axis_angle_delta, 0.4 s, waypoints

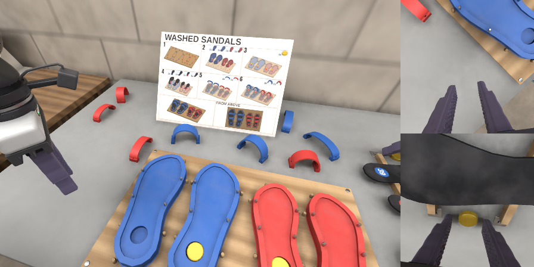R 678 -440 18, 50 0 -87, 0 100 0, 50. L 299 340 114, 0 -1 -100, -60 -80 1, 35. Base. Camera 151 22 436, 72 20 -66, 26 -96 0

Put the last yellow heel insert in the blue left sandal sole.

right position: 0.0 0.0 0.2; gripper: 0.0
base: 0.0 0.0 0.0
